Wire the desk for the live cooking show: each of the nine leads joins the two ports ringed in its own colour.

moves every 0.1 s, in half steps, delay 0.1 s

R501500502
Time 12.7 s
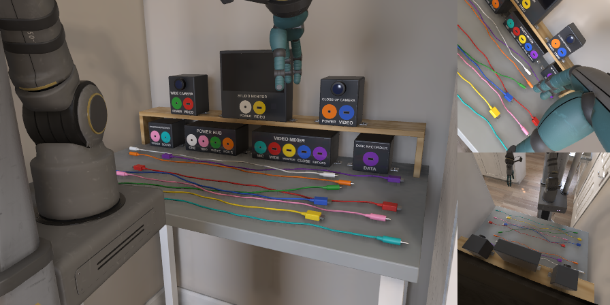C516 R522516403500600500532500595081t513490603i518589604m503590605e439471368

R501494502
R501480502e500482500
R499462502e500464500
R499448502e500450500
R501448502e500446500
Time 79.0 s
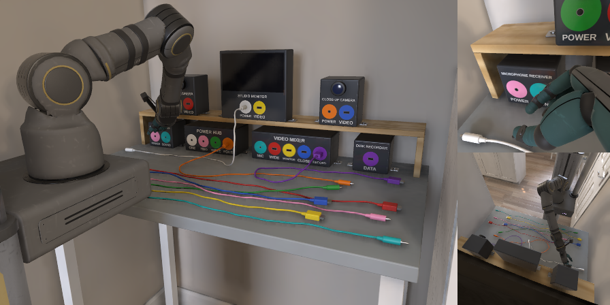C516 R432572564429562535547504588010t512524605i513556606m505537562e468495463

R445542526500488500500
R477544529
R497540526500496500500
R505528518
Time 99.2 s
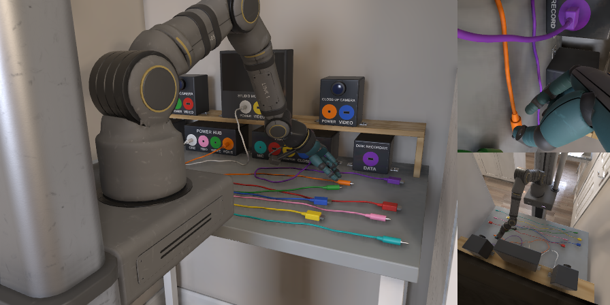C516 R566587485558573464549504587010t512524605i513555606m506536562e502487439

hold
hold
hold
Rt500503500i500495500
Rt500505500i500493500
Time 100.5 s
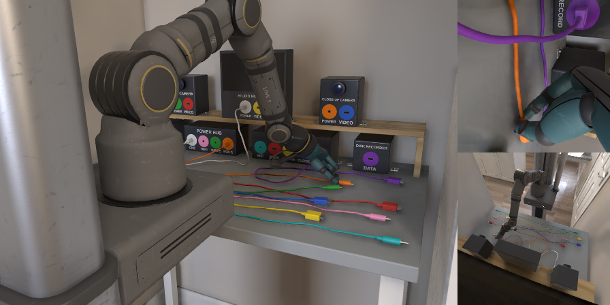C516 R566589485558573464549504587000t513530604i514546605m506536560e502488440

R500472500m500500498
R501470498
R501474498
R500482500
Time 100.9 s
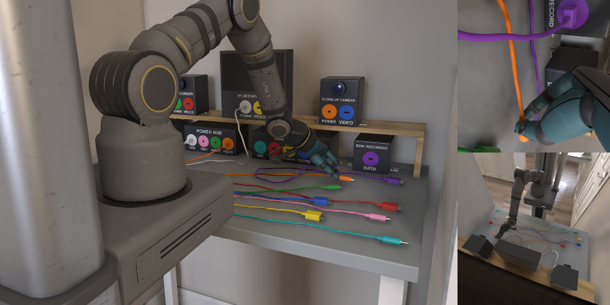C516 R566585485558573464549504587000t513530605i514546605m506537558e501485439

R502488501
R500494500
hold
R500498500
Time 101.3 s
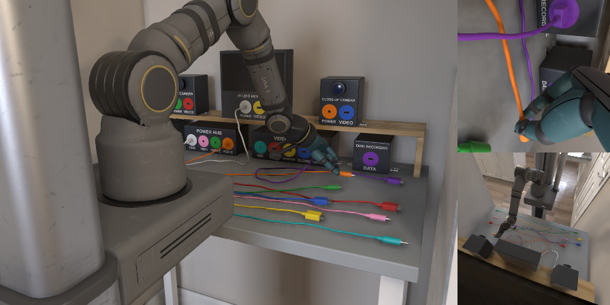C516 R567583485558573464549504587000t513530605i514546605m506536558e501484438

hold
hold
R489494487499484504500e508480479
R478490473496470507500e511464460
R469486462495458509500
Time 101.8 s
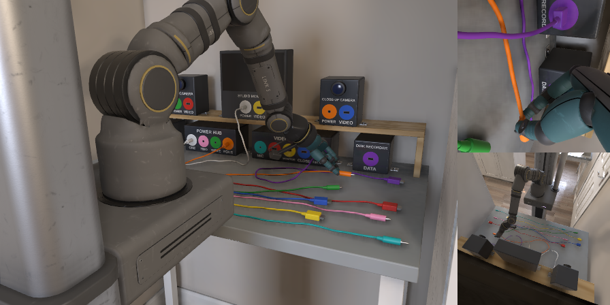C516 R565582483559574467543505590000t513530605i514546605m506536558e501481435

R466486457495454511500
R464486457495452511500
R464486457493452510500
R467484462493450510500
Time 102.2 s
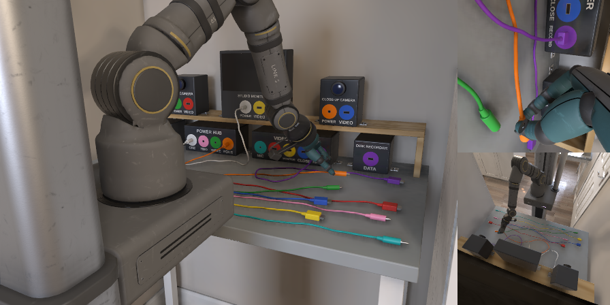C516 R560580478562576480520509597000t513530605i514546605m506536558e504475427

R469484464495450511500t501506498m500500499
R473480470495452511500i501495499
R475478476497452512500t501507498i501494499
R482474484497452510500i501492498m500501498
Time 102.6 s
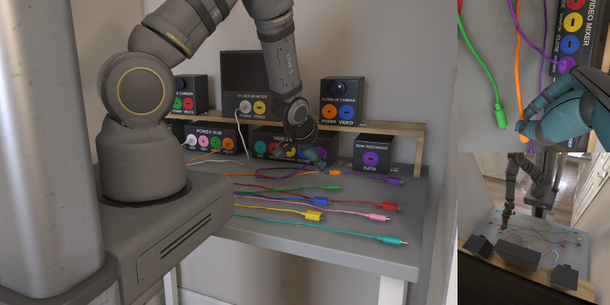C516 R555577472561579495492513599000t513531604i514547606m506537557e508470414

R484472489498450508500t501507498i501491497
R490466497498450506500
R495462505500450506500m500500499
R499458512503450505500
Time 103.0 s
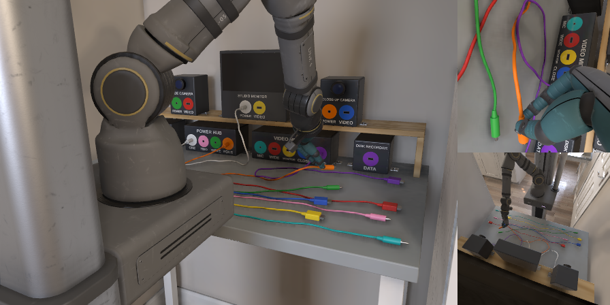C516 R551572472556582512460514591000t513530604i514545606m506537555e515474392

R503454518503452505500e539568413
R507452525505452505500e536570439
R508450531505452505500e532568461
R507450533505450505500
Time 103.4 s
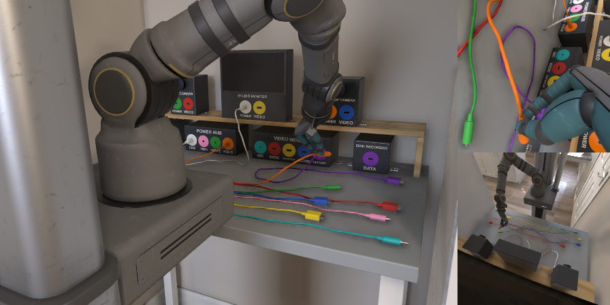C516 R551565475549583526439511578000t513530604i514545606m506537555e520482382

R509450536505450504500
R509450540506454502500
R513452549508458500500
R518454568512468493500
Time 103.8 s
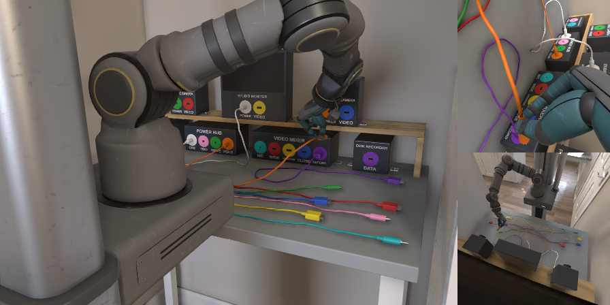C516 R553557481538583541419508559000t513530604i514545606m506537555e525492380

R527456587516478486500t501505498i501495498
R534462599520488481500t501505499i501496499m500500501
R538470602520496481500
R530486583515500485500m500500502
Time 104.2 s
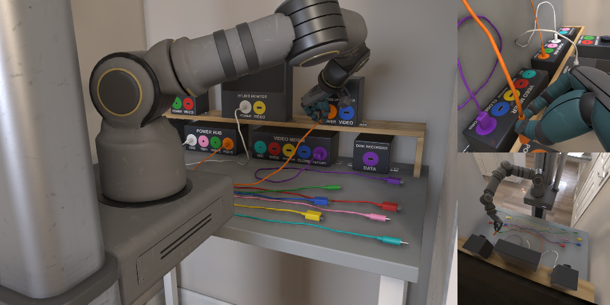C516 R558549498539575554413510548000t513531605i514546606m506537555e529499393

R522500560i500494498
R515506533t501506498i501493498
R510506517502500499500t500505498i500495498
hold
